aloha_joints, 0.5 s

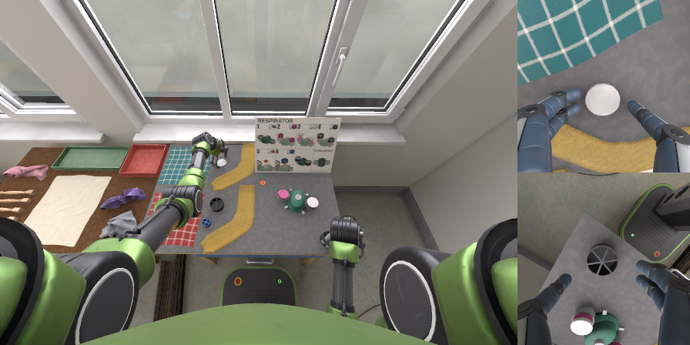R joints 12 -33 134 -25 -69 -140, 295 -310 852, 0 0 -100, -64 77 0, 92, tips 0 -55 145, 12 54 146, -12 54 147. L joints 3 36 44 28 -49 134, 726 216 785, 0 0 -100, 86 -51 0, 65, tips 0 42 145, 12 -40 147, -12 -40 147. Torso joints 641. Base. Head 0 57. Camera 103 0 1633, 54 0 -84, 0 -100 0
[0.052, 0.635, 0.769, 0.489, -0.851, 2.330, 0.52, 0.000, 0.042, 0.145, 0.012, -0.040, 0.147, -0.012, -0.040, 0.147, 0.208, -0.574, 2.336, -0.434, -1.210, -2.436, 0.73, 0.000, -0.055, 0.145, 0.012, 0.054, 0.146, -0.012, 0.054, 0.147, 0.641, 0.000, 0.000, 0.000, 0.002, 0.999]

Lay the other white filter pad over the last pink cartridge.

[0.052, 0.641, 0.743, 0.497, -0.834, 2.318, 0.52, 0.000, 0.042, 0.145, 0.012, -0.041, 0.147, -0.012, -0.041, 0.147, 0.208, -0.574, 2.336, -0.434, -1.210, -2.436, 0.73, 0.000, -0.055, 0.145, 0.012, 0.054, 0.146, -0.012, 0.054, 0.147, 0.641, 0.000, 0.000, 0.000, 0.002, 0.999]
